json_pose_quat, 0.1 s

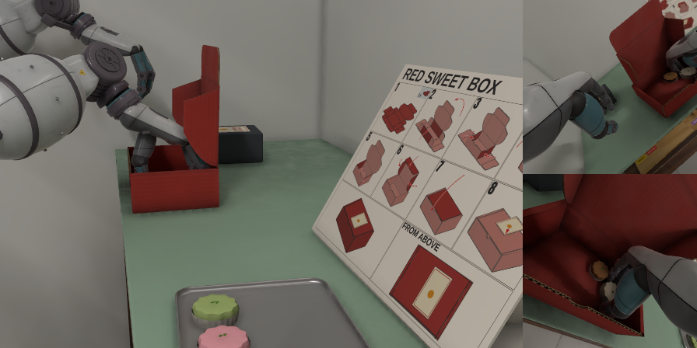R 705 98 24, 1 -16 -99, 100 -5 1, 53, tips 20 19 153, 29 90 154, 6 95 155. L 648 409 173, 16 -3 -99, -96 22 -17, 24, tips 21 -36 153, 30 -80 154, 5 -80 154. Base. Camera 616 -917 318, 25 94 -25, 97 -25 0
{"right": {"position": [0.705, 0.098, 0.024], "rotation": [0.062, 0.722, 0.687, -0.055], "gripper": 0.053, "thumb": [0.020, 0.019, 0.153], "index": [0.029, 0.090, 0.154], "middle": [0.006, 0.095, 0.155]}, "left": {"position": [0.648, 0.409, 0.173], "rotation": [0.053, -0.623, 0.778, -0.064], "gripper": 0.024, "thumb": [0.021, -0.036, 0.153], "index": [0.030, -0.080, 0.154], "middle": [0.005, -0.080, 0.154]}, "base": [0.000, 0.000, 0.000]}

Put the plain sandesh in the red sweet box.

{"right": {"position": [0.706, 0.097, 0.023], "rotation": [0.060, 0.722, 0.687, -0.058], "gripper": 0.059, "thumb": [0.021, 0.018, 0.153], "index": [0.030, 0.098, 0.155], "middle": [0.006, 0.096, 0.155]}, "left": {"position": [0.649, 0.409, 0.173], "index": [0.030, -0.079, 0.154]}}
